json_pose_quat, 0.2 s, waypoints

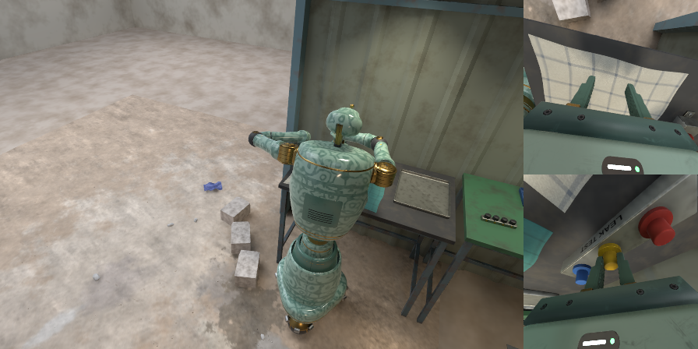R 612 -5 62, 34 -23 -91, 56 83 0, 23. L 392 232 58, 0 0 -100, 99 -13 0, 54. Base. Camera -1245 -91 1206, 75 27 -60, 35 -94 2
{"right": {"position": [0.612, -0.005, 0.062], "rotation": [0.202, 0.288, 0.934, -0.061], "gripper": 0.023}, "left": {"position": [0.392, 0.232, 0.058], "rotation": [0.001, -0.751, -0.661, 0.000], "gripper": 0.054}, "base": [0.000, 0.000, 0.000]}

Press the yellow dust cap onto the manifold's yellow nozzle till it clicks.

{"right": {"position": [0.611, -0.006, 0.060], "rotation": [0.194, 0.289, 0.935, -0.061], "gripper": 0.013}, "left": {"position": [0.394, 0.232, 0.058], "rotation": [0.002, -0.751, -0.661, 0.000]}}
